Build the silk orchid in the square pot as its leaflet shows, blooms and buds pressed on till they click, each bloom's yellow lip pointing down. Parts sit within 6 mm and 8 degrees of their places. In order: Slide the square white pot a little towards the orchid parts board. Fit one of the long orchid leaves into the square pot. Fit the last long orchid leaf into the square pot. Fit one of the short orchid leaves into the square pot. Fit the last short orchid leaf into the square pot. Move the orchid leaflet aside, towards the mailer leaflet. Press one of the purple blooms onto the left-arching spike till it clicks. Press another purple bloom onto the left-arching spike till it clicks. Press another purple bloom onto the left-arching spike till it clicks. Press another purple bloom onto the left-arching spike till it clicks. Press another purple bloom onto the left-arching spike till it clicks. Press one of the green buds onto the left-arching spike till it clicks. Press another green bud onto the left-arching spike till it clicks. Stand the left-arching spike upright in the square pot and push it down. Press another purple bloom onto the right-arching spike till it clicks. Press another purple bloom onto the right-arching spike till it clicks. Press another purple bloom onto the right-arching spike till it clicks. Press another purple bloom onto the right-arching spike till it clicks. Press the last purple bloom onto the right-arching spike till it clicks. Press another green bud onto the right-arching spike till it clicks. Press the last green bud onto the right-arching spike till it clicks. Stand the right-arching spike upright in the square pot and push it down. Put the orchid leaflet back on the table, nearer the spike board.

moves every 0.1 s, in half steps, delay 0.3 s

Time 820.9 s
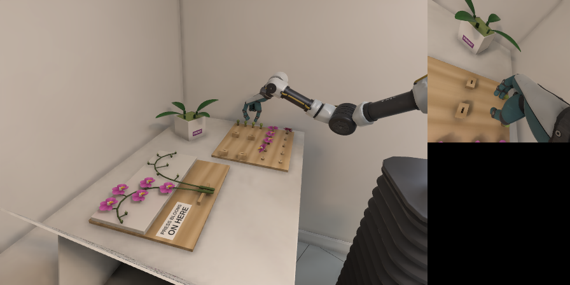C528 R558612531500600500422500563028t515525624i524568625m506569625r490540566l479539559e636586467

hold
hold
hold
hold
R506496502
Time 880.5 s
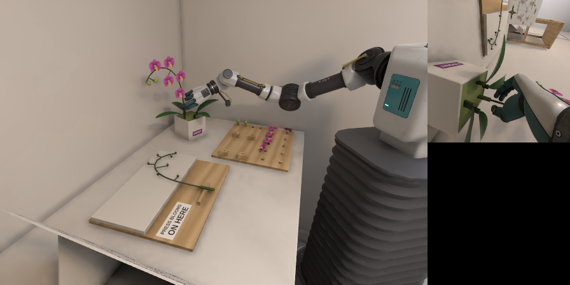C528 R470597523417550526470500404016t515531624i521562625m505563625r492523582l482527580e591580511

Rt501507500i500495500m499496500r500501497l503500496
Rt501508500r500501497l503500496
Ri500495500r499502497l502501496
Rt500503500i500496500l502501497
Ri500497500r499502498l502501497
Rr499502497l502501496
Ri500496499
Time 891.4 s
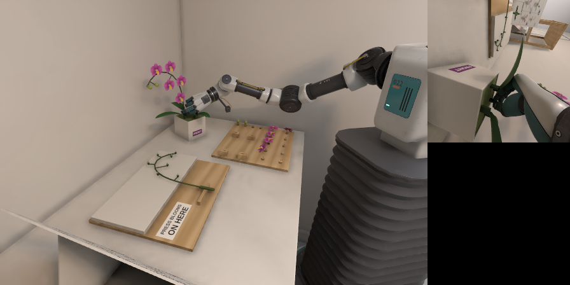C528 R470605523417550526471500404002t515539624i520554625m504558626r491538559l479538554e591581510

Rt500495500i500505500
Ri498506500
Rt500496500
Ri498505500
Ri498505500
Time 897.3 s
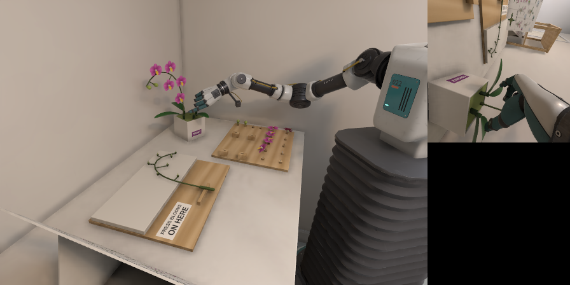C528 R482597520418550526471501404069t515490624i516605624m506543577r490540565l478538557e606581522

R504484496494506495500t500513501i500489501
R508476493489512490500t500514501i500486501
R510474489482518487500t500512500i500487500
R510478489479522483500t500512500i500487500
R509480487476524481500t500512500i500488500
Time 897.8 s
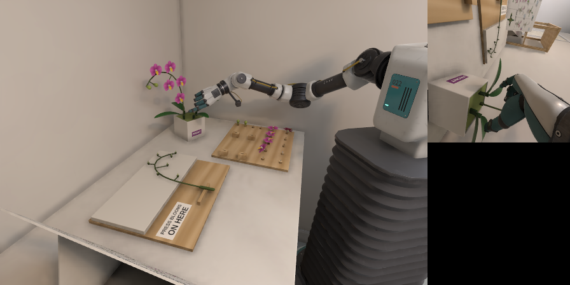C528 R483596520419553526468499405055t515499624i515595625m506543575r491541566l479539560e606581522

R509484487476524481500t500511500i500488500
R509486487474524480500t500510500i500488500
R511488487477524479500t500509500i500489500
R511488487477524479500t500509500i500495500
R511490487476522481500t500503500i500496500
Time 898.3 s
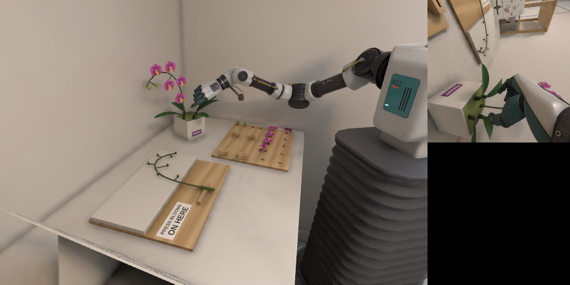C528 R485592517434569528450488414027t515517625i515575625m506543575r491541566l479539560e603582520

R510492489479520483500t500504500
R508492493483518485500t500503499i500495499m500500499l500500499
R505494494487514489500t500502500i499500500m499500500
R504496496490510493500
R504498496
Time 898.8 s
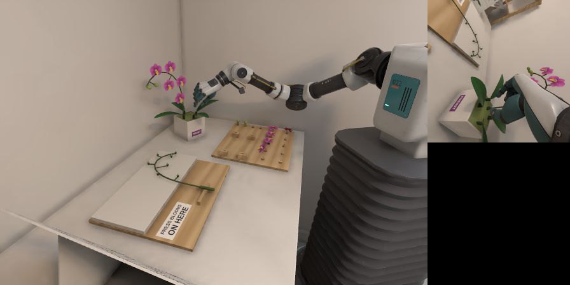C528 R488592515451584524433482428014t515526625i516566625m507543574r491541566l479539560e600582517

Rl500500501
hold
hold
B499501499
B497506495
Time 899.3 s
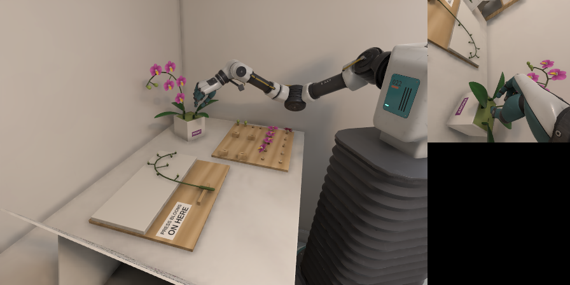C528 R488592514457587522428481433013t515527625i515566625m506543574r491541566l478539560e599582516

B492515489
B486524482
B482533476
B478541470
B475547465
B473551461
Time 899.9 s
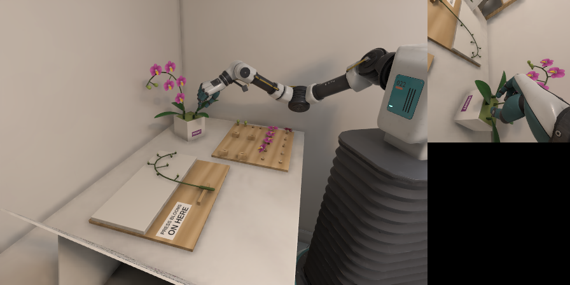C528 R497592514458587524425481436013t515527625i515566625m506543574r491541566l478539560e611582511

B471555459
B471555459
B471555459
B472553460
B474548464
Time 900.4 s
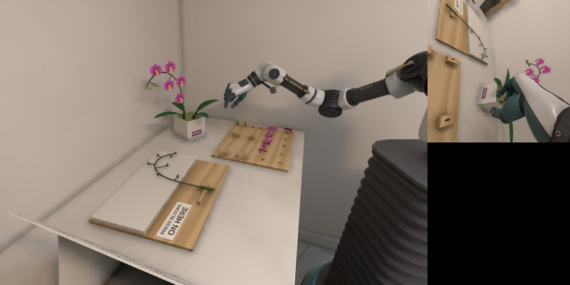C528 R533591510461587530417481448013t515527625i515566625m506543574r491541566l478539560e642582492

Ri501500500 B477543468
B481535473
B485528479
Ri499500500m501500500 B490518487
B495509494
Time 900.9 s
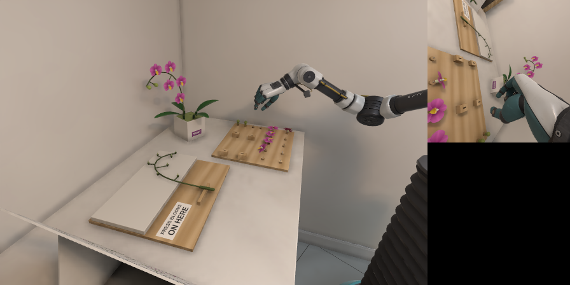C528 R561591503465587534411481458013t515527625i516566626m506543574r491541566l478539560e668582471

hold
hold
hold
hold
hold
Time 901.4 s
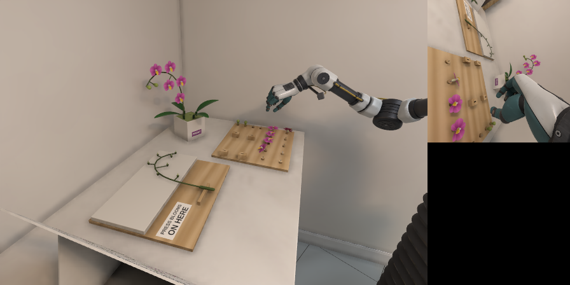C528 R568592502467587535410481461013t515527625i515566626m507543574r491541566l478539560e673582466

hold
hold
hold
R502498496496506500500
R503498492490514499500
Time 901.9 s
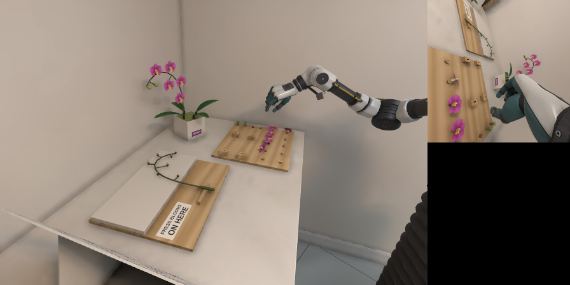C528 R568592501466587536410481461013t515527625i515566626m507543574r491541566l478539560e673582466

R503502490484524498500
R503506492480528498500
R505510493478530497500
R505512493478530497500
R505516491478532497500
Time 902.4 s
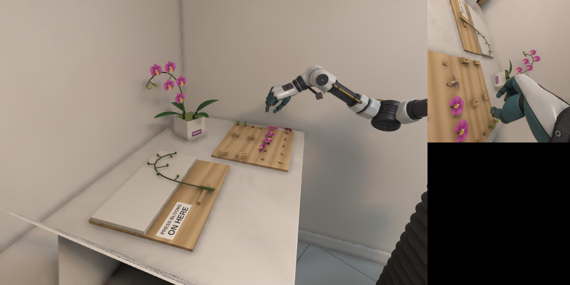C528 R568593500472591531405479476013t515527625i515566626m507543574r491541566l478539560e672584465

R505520491478532497500
R505524491478530495500
R505528493478530495500
R503538492478530497500
R505548493478530497500
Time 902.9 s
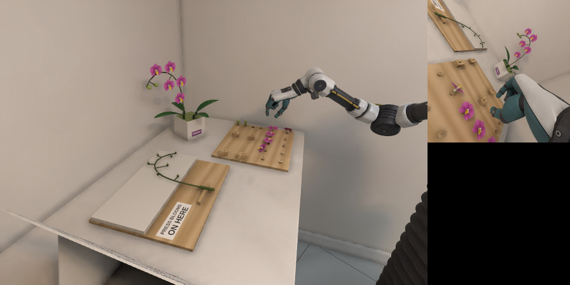C528 R569598498480596520402480502013t515527625i515566626m507543574r491541566l478539560e670588461

R505556493482526498500
R505560495486520498500
R503556494492512499500
R502542498496506500500
R502520498
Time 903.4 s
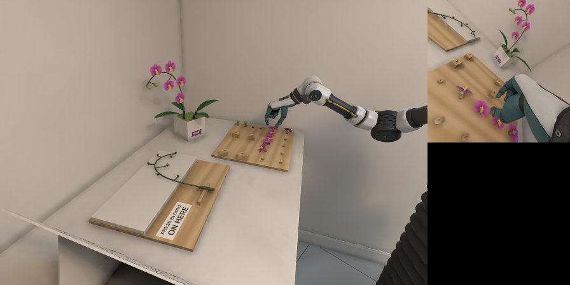C528 R570610497486599507405485529013t515527625i515566626m507543574r491541566l478539560e670593456

R502506498
hold
hold
hold
R502506496
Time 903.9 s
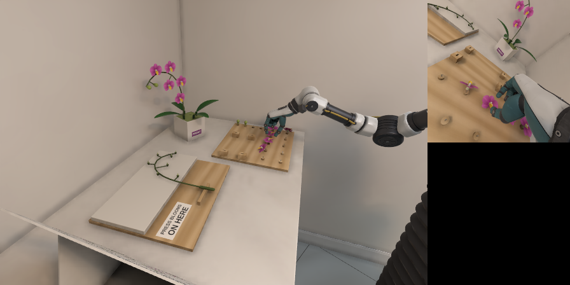C528 R571618496487599504407486533013t515527625i515566626m507543574r491541566l478539560e670594455

R502518496500502500500
R500526496
R498522498502502500500
R498518498
R500512498
hold
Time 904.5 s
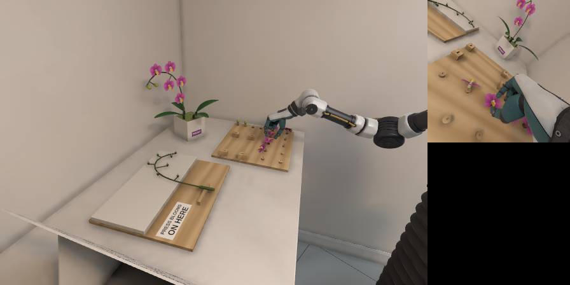C528 R571622496487599504407487534013t515527625i515566626m507543574r491541566l478539560e670596453

hold
hold
Rt500506500i501495500
hold
Rt499506500i500494500
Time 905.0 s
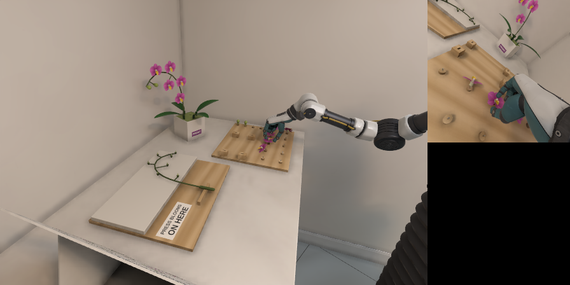C528 R570624496487599505407486534013t515527625i515566626m507543574r491541566l478539560e670597452

Rt500506500i500494500
Rt500505500i500499500
R502498498t501504498i501494498m500500499l500500499
Rt501504498m500500497r499500497l501500498
Rl501500497
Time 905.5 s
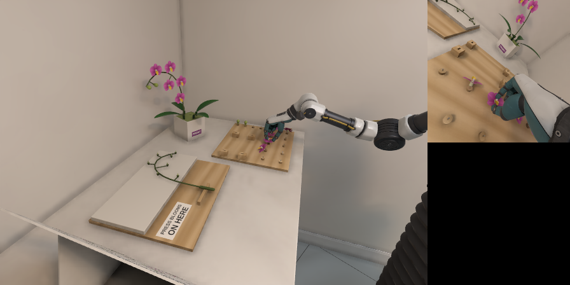C528 R570624496487599505407486534004t515533625i515562626m507543574r491541566l478539560e670597452

Rt500504499m500500497r500500497
Rm500500497r500500497l500501498
hold
hold
R502488498
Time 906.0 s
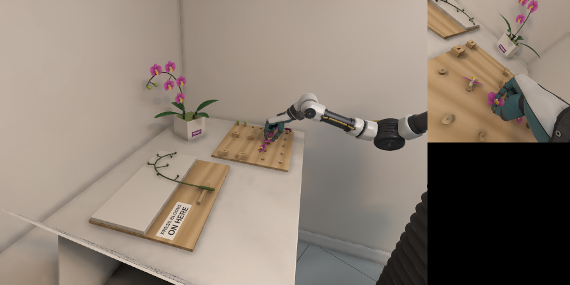C528 R570624496487599505407486534004t515534624i515562626m507544570r490541562l479539556e670597452

R502478502500502500500
R498460518500510502500
R493448537502518502500
R492454551502524502500
R491472553502526502500
R492490545502522504500
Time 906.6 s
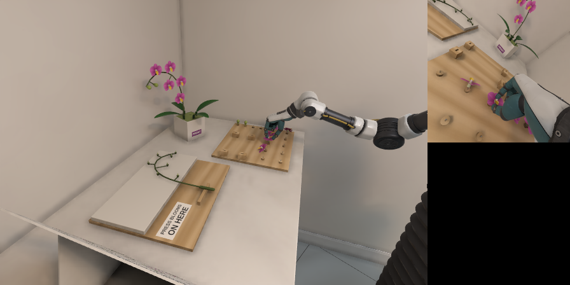C528 R570620499487599506409486538004t515534624i516562626m507544569r490541561l479540556e668595454

R494496532504516502500
R498498516
R500494504502504500500
hold
hold
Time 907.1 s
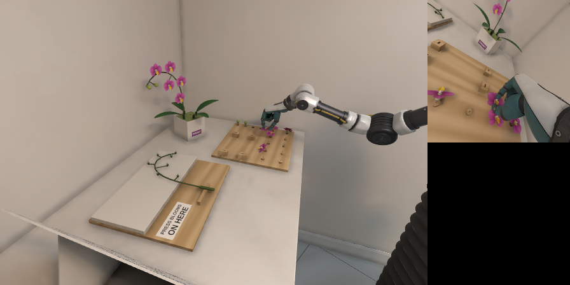C528 R568616510487599509417484553004t515534624i516562626m507544569r490541561l479540556e662592453

hold
B504499505
B511498514
B520497525
R496502499500500500500 B528496535
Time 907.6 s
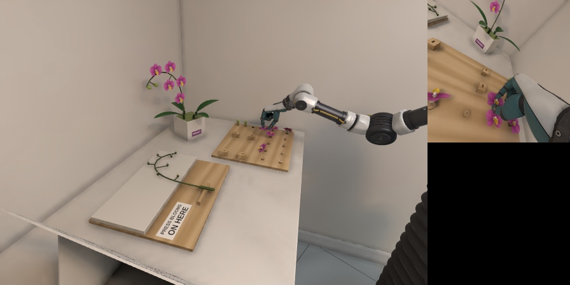C528 R567615510486599510417483553004t515534624i516562626m507544569r490541561l479540556e661592453

R494502499 B535495543
B540494550
B545494556
B548494559
B549494560
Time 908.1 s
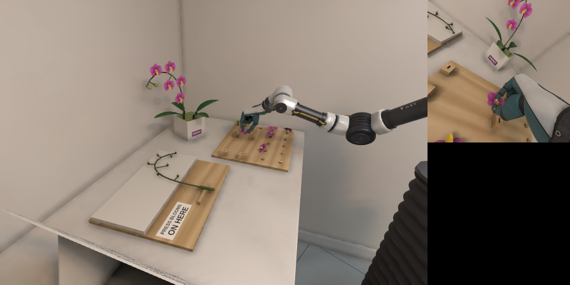C528 R533616496485599508411483542004t515534624i516562626m507544569r490541561l479540556e634592452

B549494561
B547494560
B544494555
B539494548
B533495541
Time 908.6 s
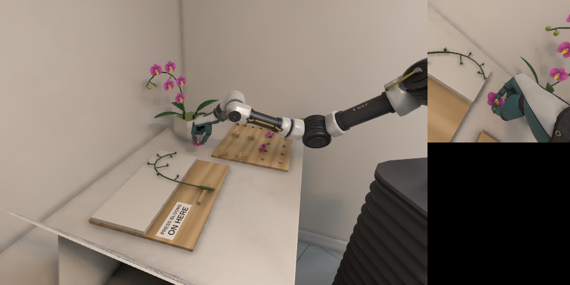C528 R480616463484599504404483521004t515534624i516562626m507544569r490541561l479540556e589592442

R506494499 B526496533
B518497523
B510498513
hold
hold
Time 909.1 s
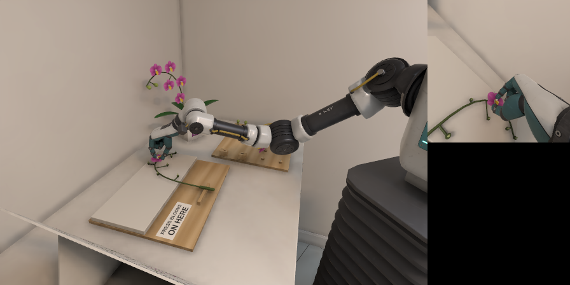C528 R452616436483599502402483507004t515534624i516562626m507544569r490541561l479540556e562592432

hold
hold
hold
hold
hold
